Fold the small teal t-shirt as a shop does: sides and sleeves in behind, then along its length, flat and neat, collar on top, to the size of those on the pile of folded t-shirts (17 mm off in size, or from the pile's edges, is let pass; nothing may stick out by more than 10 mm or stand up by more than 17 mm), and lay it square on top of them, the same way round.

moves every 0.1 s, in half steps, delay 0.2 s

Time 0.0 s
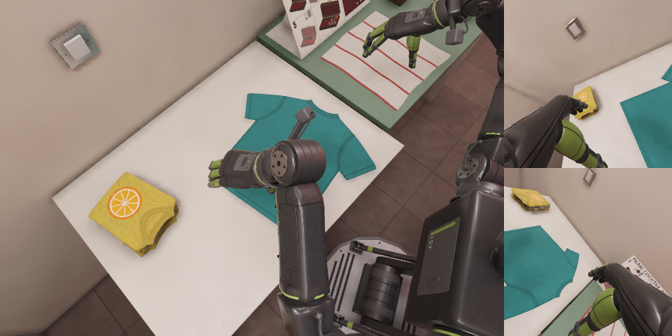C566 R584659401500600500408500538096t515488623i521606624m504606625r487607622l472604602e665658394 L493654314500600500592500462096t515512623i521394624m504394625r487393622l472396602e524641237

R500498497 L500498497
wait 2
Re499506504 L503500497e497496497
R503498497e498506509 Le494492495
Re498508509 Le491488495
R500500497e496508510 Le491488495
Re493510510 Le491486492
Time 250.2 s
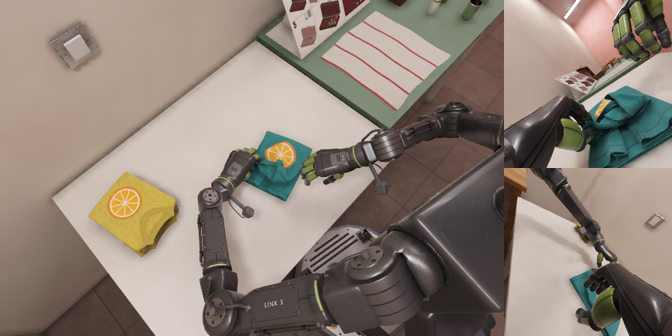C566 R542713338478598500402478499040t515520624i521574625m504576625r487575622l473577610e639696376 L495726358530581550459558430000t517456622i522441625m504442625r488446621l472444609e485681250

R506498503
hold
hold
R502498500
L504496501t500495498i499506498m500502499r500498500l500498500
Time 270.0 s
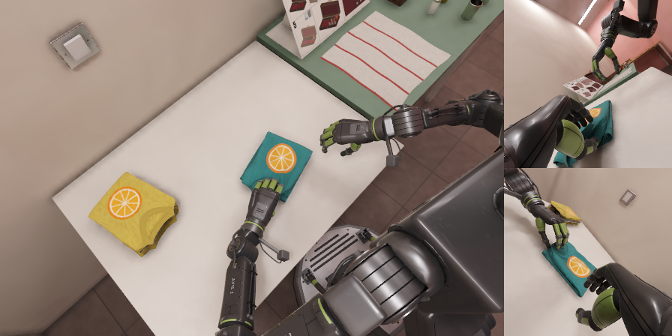C566 R556711360480598504404480519040t515520624i521574625m504574625r487575622l473577610e658690380 L511726332526574562472567431028t515475624i521432626m504432625r487431622l472429609e491671221

L489496478i500499500m500499500r500499500
L489496480498500502500
L487494482495502503500
L482486485491504503500
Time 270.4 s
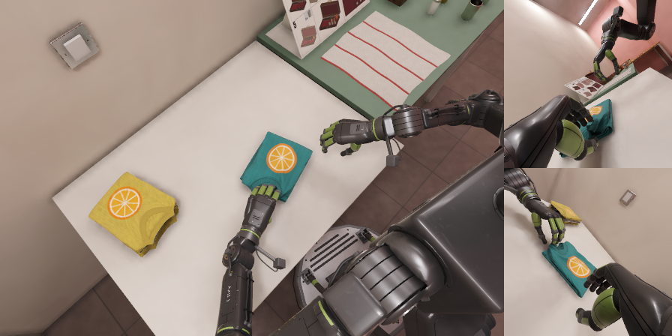C566 R556711360480598504404480519040t515520624i521574625m504574625r487575622l473577610e658690380 L508725327525575561471566431029t515475624i521431626m504431626r487430622l472429609e491667219

L475478490489504504500
L470472495489506506500
L468470499489506504500
L465470501491504505500
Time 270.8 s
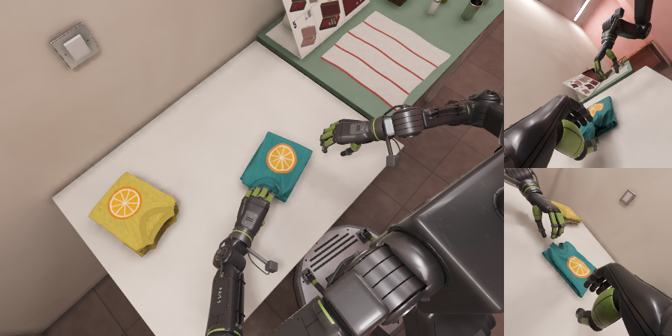C566 R556711360480598504404480519040t515520624i521574625m504574625r487575622l473577610e658690380 L503721324525580555467560428030t515475624i521431626m504431626r487430622l472429609e487658219

L469470501491504505500
L473472504491504503500
L477476503493502503500
L488484502
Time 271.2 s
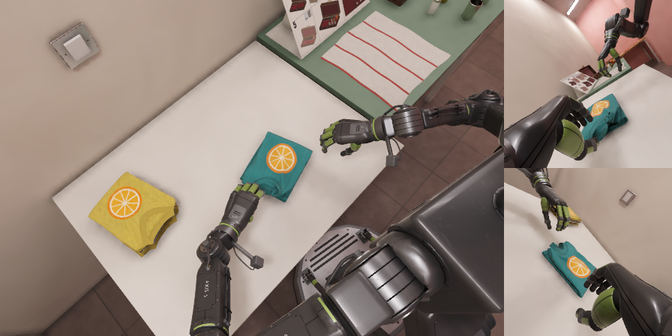C566 R556711360480598504404480519040t515520624i521574625m504574625r487575622l473577610e658690380 L496716324524584549463555425030t515475624i521431626m504431626r487430622l472429609e484652221

hold
hold
hold
hold
R487498492500504500500t500498500i500501500m500501500r500501500l500501500 L498498500
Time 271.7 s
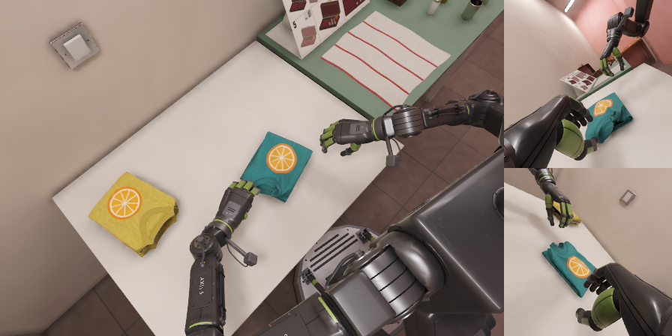C566 R556711360480598504404480519040t515520624i521574625m504574625r487575622l473577610e658690380 L494714325524585548462553424030t515475624i521431626m504431626r487430622l472429609e483650222

R470498483500506500500t500497500i500503500m500503500r500503500l500503500 L494498499
R461500480498508498500t500497500 L490498498
R457500479498508498500t500496500i500504500m500504500r500504500l500504500 L486498498500502500500
R453498479500508498500m500503500e431514489 L486498498
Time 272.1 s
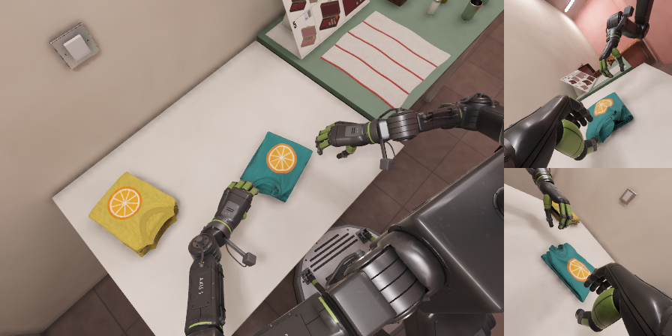C566 R550712357481598504405481523044t515517624i521577625m504577625r487578622l472579610e650694378 L492714325524585548462553424030t515475624i521431626m504431626r487430622l472429609e483650222

R451500476500510498500t500495500i500505500m500505500r500504500l500505500e429512485 L488498496
R451500474498512498500r500503500 L488498496
R449500474498512498500t500495500i500505500m500505500r500505500l500505500 L486498498
R449500474498512498500t500496500 L484498498500502500500
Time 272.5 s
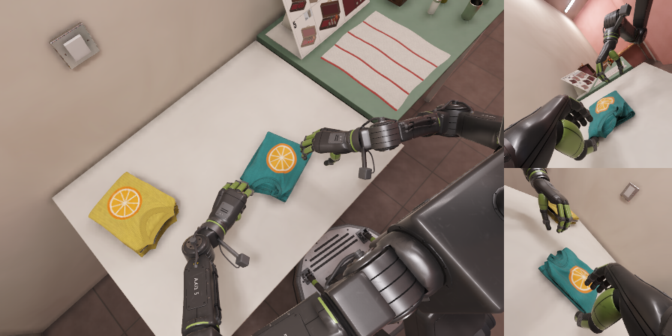C566 R539712352484599505406483530054t515513624i521581625m504582625r487582622l472585610e635697375 L489714324524585547462553424030t515475624i521431626m504431626r487430622l472429609e483650222

R449500474499512496500t500495500i500505500m500505500r500505500l500503500 L486498498
R451502474499512496500t500495500m500504500r500504500l500503499 L486498498
R453502475498512498500t500495500i500505500m500505500r500505500l500504499 L488496496
R457502477500514498500t500495500i500504500m500504500r500505500l500504499 L490496496500502500500
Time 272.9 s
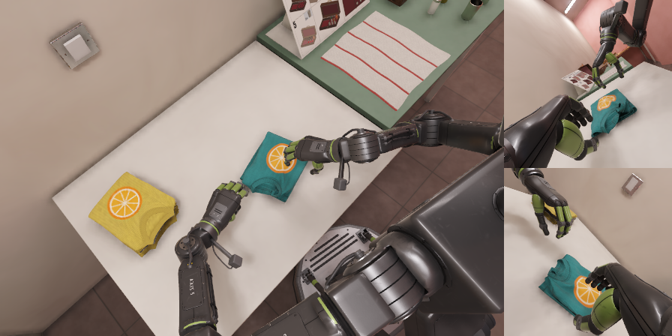C566 R529712347487599505409486538063t515508624i521586625m504586625r487586622l472589609e623698370 L485714324525585547461553425030t515475624i521431626m504431626r487430622l472429609e483652223

R461502478501514496500t500495500i500505500m500505500r500505500l500506498e445492473 L490496498
R467504481499514496500t500495500i500505500m500505500r500505500l500505498e450484486 L492498499
R470504483498514498500e454478495 L494498499500502502500
R474510484e464476500 L496498499
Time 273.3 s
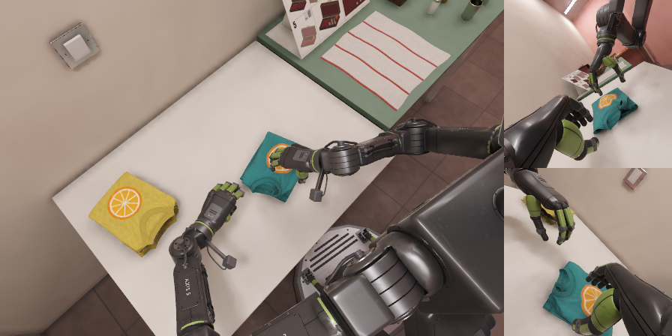C566 R518714341491599506413489548076t515502624i521592626m504592625r487593622l472594607e607697363 L482714323525585547460553425030t515475624i521431626m504431626r487430622l472429609e483653223

R476514484500502500500e471474506 L498498500
R482522485e479478507 L498498500
R485526490e485482508 L498496498
R491526495e491488507 L498496498
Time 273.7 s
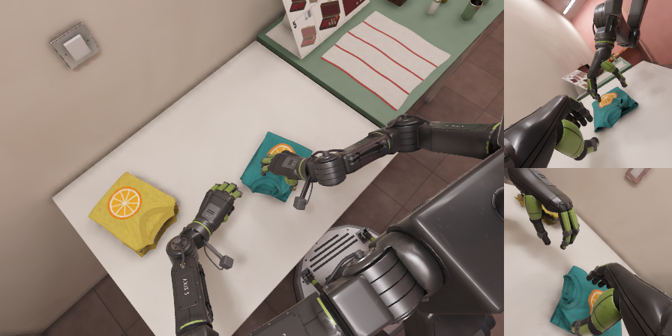C566 R512717338492599506415490552079t515500624i521594626m504594625r487595622l472595607e601691364 L481714323525585547459553425030t515475624i521431626m504431626r487430622l472429609e483653223

R496524497e495492505
R502524498e499494506 L500498500
R504522501e499494506
R502520500e497494506
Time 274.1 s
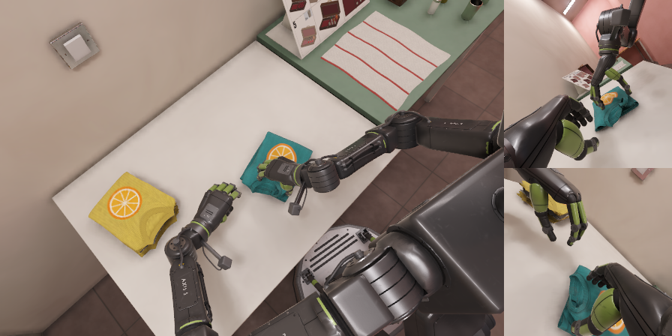C566 R511724337492599506415490551079t515500624i521594626m504594625r487595622l472595607e600689365 L480714323525585547459553425030t515475624i521431626m504431626r487430622l472429609e483653223

R502518500e497494506 L500496500
R502516500e495492505
R502514500e495492503
R502508500498502500500e496494501
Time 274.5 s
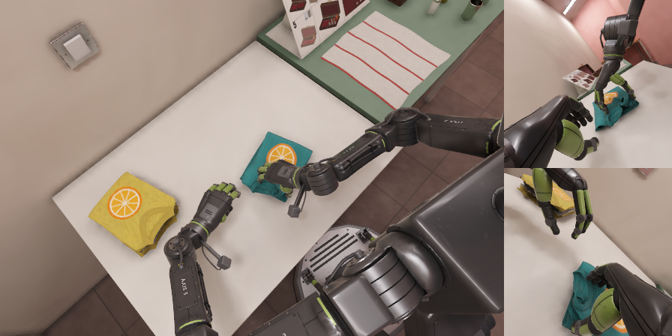C566 R511728337492599506415490551079t515500624i521594626m504594625r487595622l472595607e600688367 L480714323525585547460553425030t515475624i521431626m504431626r487430622l472429609e483654224

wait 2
Rt501500500
hold
R502502500
R502506502
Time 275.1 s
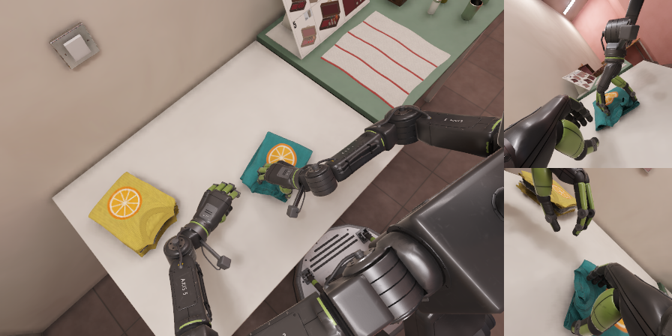C566 R511729337492600505415491552079t515500624i521594626m504594625r487595622l472595607e600687367 L480714323525585547459553425030t515475624i521431626m504431626r487430622l472429609e483654224

R502506502t500499500
R502506500t500497500i500502500m500502500r500502500l500503499
R502502500m500503500
R500500502t500496500i500504500m500505500r500504500l500504498
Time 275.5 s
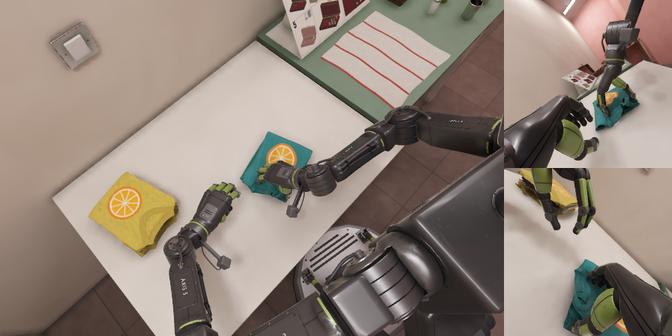C566 R510731338492600505415490552080t515499624i521594626m504594625r487595622l472595607e600688367 L480714323525585547459553425030t515475624i521431626m504431626r487430622l472429609e483654224

R498500502t500496500m501505500l500502499
R498498502t500495500i500504500m501506500r500504500l500503499
R498498502t500495500
R497500504t501495499i500503500m500506500r500504500l500503499
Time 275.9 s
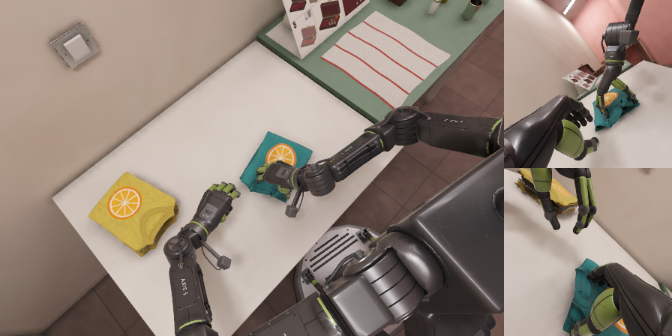C566 R510731338492600505415490552088t515495624i521598626m504599625r487598622l472599605e600688367 L480714323525585547459553425030t515475624i521431626m504431626r487430622l472429609e483654224

R497500504500500498500t501496499
R500498502t501496498i500503499m500506499r500504500l500504498
R500498502498500500500t500497499
R497498504i500503499m500506500r500504500l500503499
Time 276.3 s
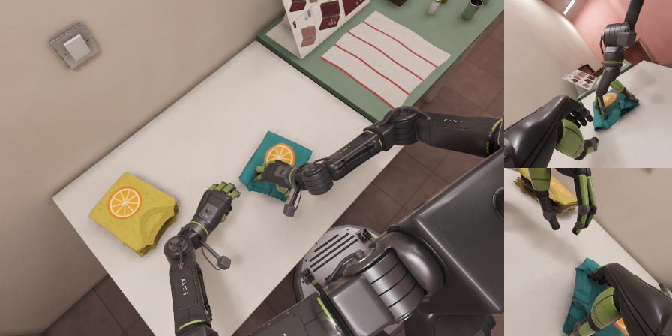C566 R509731339493600505415491552096t516489623i521602625m504605625r487603622l472602604e599687367 L480714323525585547459553425030t515475624i521431626m504431626r487430622l472429609e483654224

R497498504t499500500m500505500
Rm500503500
R500498500
Rm500499500
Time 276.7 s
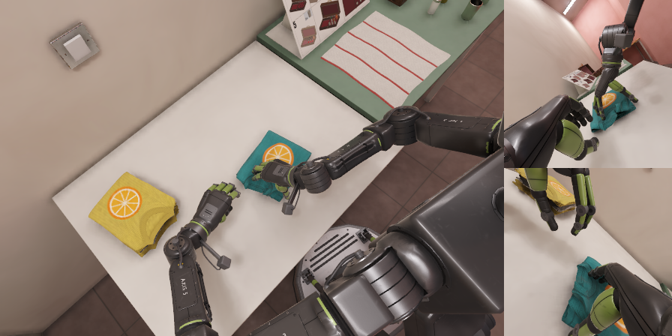C566 R508731339493600504415492552096t515487623i522606624m504610625r487607622l472603603e599687367 L480714323525585547459553425030t515475624i521431626m504431626r487430622l472429609e483654224

hold
Rm500498500
hold
Rm500498500
Rm500498501
hold
Rm500498501
Rm500498500
Rm500497500
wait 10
Rm500499501
hold
hold
hold
Rm500499500
hold
hold
hold
Rm500499500
hold
hold
hold
hold
Rm500499499
hold
hold
hold
Rm500500501
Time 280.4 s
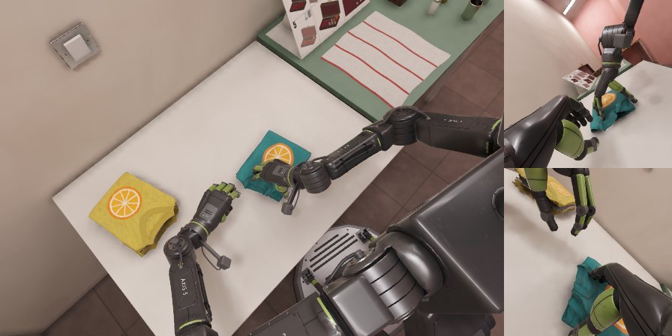C566 R508731339493600504415492552096t515488623i522605624m504606625r487607622l472603603e599687367 L480714323525585547459553425030t515475624i521431626m504431626r487430622l472429609e483654224

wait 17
R502494500
R502490500
R502486500
R502484498
R502484498
R502484500t500501500r500499500l500501500
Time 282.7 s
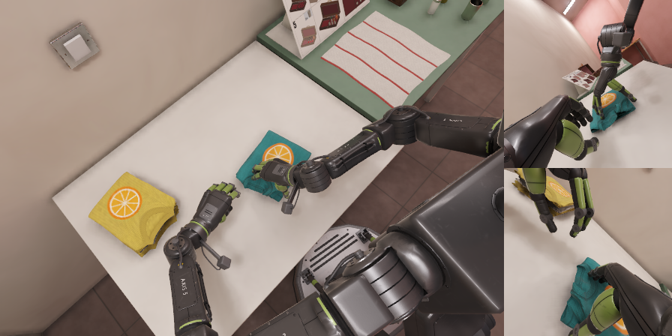C566 R508729340493600504415492552096t515488623i522605624m504606625r487607622l472603603e598686367 L480714323525585547459553425030t515475624i521431626m504431626r487430622l472429609e483654224

R502484500
R502486500500502498500t500505502i499495501m500495500r500495500l500497502
R496490497498508498500l500497502e481486495
R488492496496512497500t500508501i500493501m500495500r500496499l500494503e471480489 L502498498
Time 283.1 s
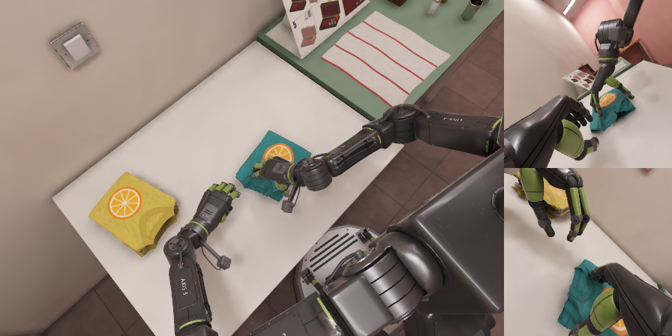C566 R508726340493600504415492552096t515489623i522605624m504606625r487606622l472604603e598685367 L480714323525585547459553425030t515475624i521431626m504431626r487430622l472429609e483654224

R482492497497514495500i500495500m500495500r500497499l500498501e466480485
R480492497499516496500i500495500m500495500r500496500l500498501e467482481
R486494498498514498500t500504500i500496500m500495500r500495500e474488482
R492498501498508498500t500504500i500496500m500495500r500494500
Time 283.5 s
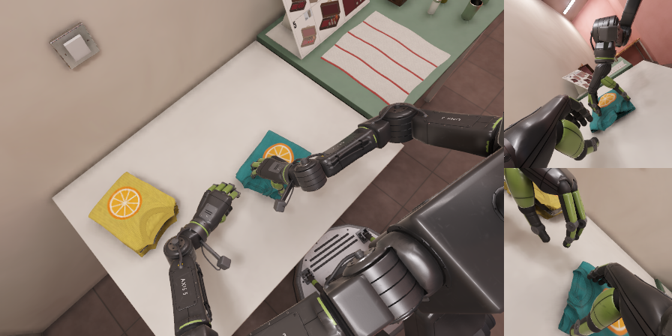C566 R505725339497600503420496560085t515497624i521597626m504599625r487600621l472599605e591681365 L480714323525585547459553425030t515475624i521431626m504431626r487430622l472429609e483654224

R496504501t500502500i500499500m500499500r500495500l500496502
R500506502500502500500t500508501i500497500m500498500r500496500l500495502
R500510500t500503500i500499500r500494500l500494503
R500512500t501509501i500495501m500497500l500495502
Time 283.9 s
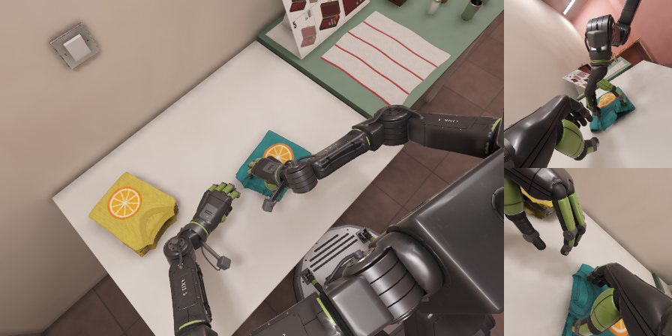C566 R502726339498600502424497565078t515501624i521593625m504595625r487594621l472597606e589681363 L480714323525585546459553425030t515475624i521431626m504431626r487430622l472429609e483653224

R502512500t501500500i500499500m500499500r500496500l500496501
R504510503t500497500m500498500r500503500l500501499
R504506503i500502499
R502500500r500503500
